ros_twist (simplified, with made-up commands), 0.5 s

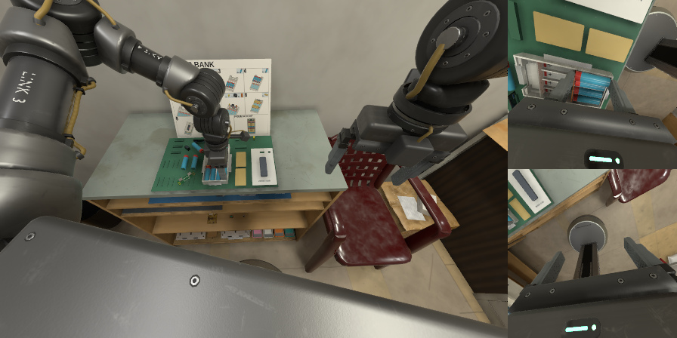R 337 -146 1171, 0 0 -100, 0 -100 0, 110. L 448 195 937, 0 0 -100, -97 -25 0, 64. Base. Camera 121 15 1430, 57 12 -81, 21 -98 0

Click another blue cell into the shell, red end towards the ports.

right_twist: {linear: {x: 0.000, y: 0.000, z: 0.000}, angular: {x: 0.00, y: 0.00, z: 0.00}}
right_gripper: {position: 0.110}
left_twist: {linear: {x: 0.000, y: 0.001, z: -0.019}, angular: {x: 0.00, y: 0.00, z: 0.00}}
left_gripper: {position: 0.055}
cmd_vel: {linear: {x: 0.000, y: 0.000}, angular: {z: 0.000}}
